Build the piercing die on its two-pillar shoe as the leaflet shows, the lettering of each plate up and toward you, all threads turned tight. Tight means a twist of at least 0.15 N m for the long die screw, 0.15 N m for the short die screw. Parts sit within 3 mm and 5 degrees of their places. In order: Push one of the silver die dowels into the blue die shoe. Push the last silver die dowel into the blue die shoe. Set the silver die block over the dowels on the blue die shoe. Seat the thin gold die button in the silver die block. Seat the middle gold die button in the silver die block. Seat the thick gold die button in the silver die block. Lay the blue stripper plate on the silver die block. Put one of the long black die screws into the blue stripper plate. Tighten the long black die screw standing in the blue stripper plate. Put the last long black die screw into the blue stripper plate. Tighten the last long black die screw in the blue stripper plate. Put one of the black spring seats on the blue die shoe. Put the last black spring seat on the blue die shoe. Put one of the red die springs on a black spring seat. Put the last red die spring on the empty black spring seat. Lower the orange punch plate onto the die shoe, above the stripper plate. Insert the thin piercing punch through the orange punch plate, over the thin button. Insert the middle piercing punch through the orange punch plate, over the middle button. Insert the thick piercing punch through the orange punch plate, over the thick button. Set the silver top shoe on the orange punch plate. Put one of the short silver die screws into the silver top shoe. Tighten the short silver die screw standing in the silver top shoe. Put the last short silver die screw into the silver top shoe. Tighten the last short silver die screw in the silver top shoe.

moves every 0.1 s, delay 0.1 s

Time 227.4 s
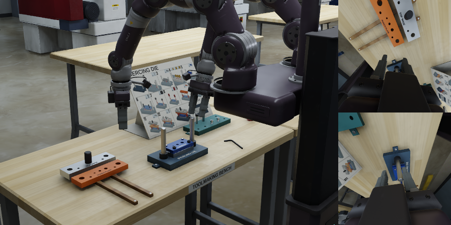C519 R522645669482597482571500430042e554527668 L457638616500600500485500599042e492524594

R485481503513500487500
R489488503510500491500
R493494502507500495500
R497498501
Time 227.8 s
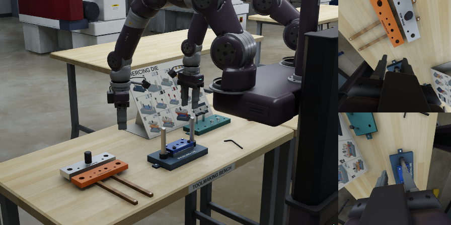C519 R516638670498600498572500430042e547519659 L457638616500600500485500599042e492524594

R500499501501500499500
hold
hold
hold
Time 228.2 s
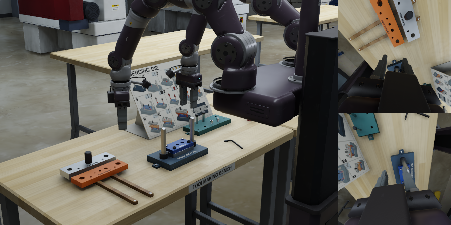C519 R515638670500600500572500430042e546519658 L457638616500600500485500599042e492524594

B507497500
B519490500
B533483500
R499502506 B543478500
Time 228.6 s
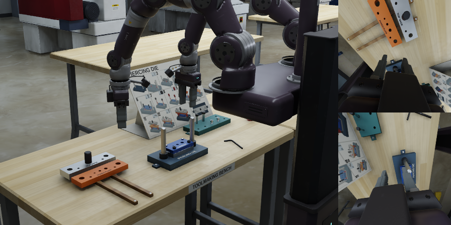C519 R514637674500600501572501430042e544520661 L456638620500600501485499599042e491524598

B547476500
B546477500
B539480500
B527486500
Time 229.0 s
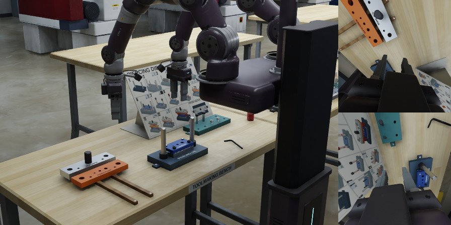C519 R506639698500600499571500430042e538520682 L447639644500600500485500599042e484524618

B513494500
L503497494
hold
hold
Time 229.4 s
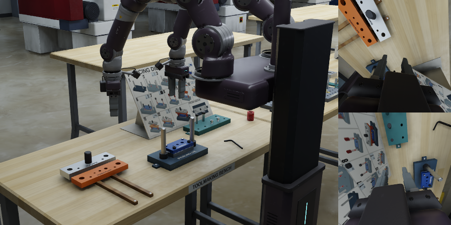C519 R505638702500600500572500430042e535519689 L447638648500600500485500599042e481524626

hold
hold
hold
hold
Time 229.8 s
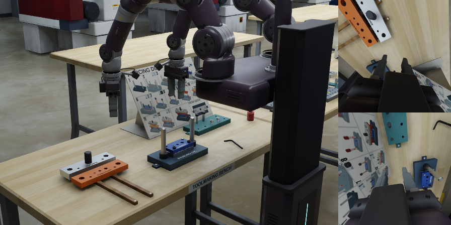C519 R504638702500600500572500430042e535520689 L446639648500600500485500599042e481524626

hold
hold
R506500506500496500510
R512502515500490500500
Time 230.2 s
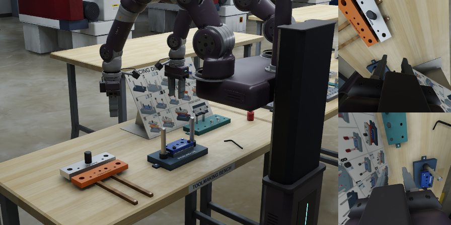C519 R504638702500600500572500431042e535519689 L446638647500600500485500599042e481524626

R520503525501483500500
R527504533502477500500
R532505538502473500500
R535506540502471500500
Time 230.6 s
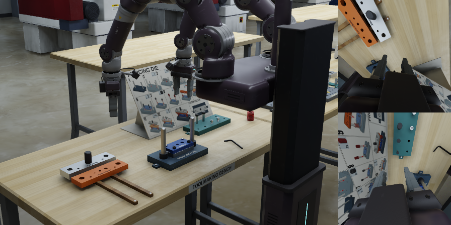C519 R513640714500600502588501453052e539519696 L446638648500600500485500599042e481524626

R534506542503471500500
R533506543504471500500
R533507543504471500500
R533508543505472501500
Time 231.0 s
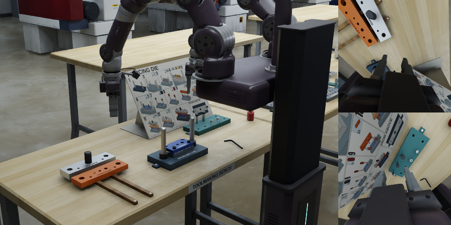C519 R528643732498600505600502495052e547521709 L446638648500600500485500599042e481524626

R532508544505472501500
R531507544505473501500
R530508544506473502500
R530509545506473503500
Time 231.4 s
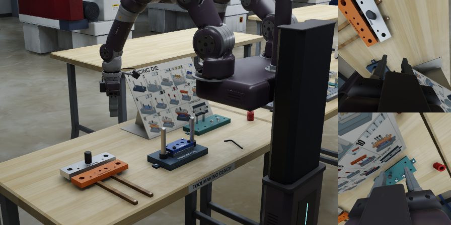C519 R541647750493599509593503536052e558525721 L446638648500600500485500599042e481524626

R530509545507474504500
R528509544507474504500
R524510543507474504500
R519512543507475505500
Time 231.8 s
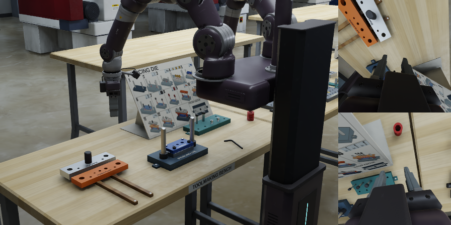C519 R553651770482598513572503569052e572532730 L446638648500600500485500599042e481524626

R507515543507476506500
R493517540506477506500
R480518534505480505500
R472518526504485504500
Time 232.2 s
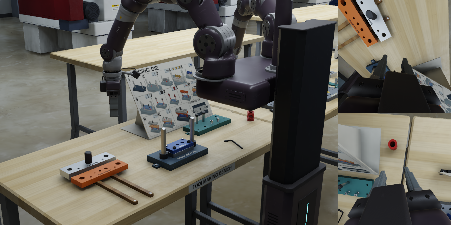C519 R554658787470595513543502590052e581548736 L446638648500600500485500599042e481524626

R467516519503488504500
R466513514502491504500
R474509509502494503500
R484505505501497502500
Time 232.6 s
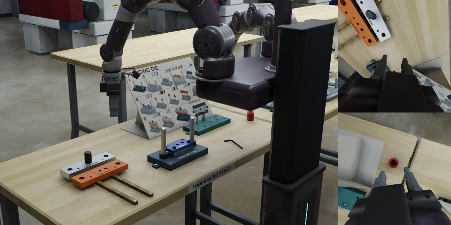C519 R541665796464593510527501596052e577566738 L446638648500600500485500599042e481524626

R490502502501498501500
R495500500
R498499499
R499499499
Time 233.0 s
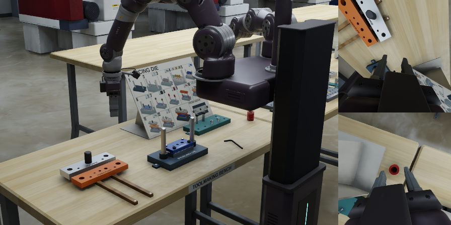C519 R537667797462592509525500597052e576572738 L446638648500600500485500599042e481524626

hold
R500499499
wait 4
R500498498
R500498497
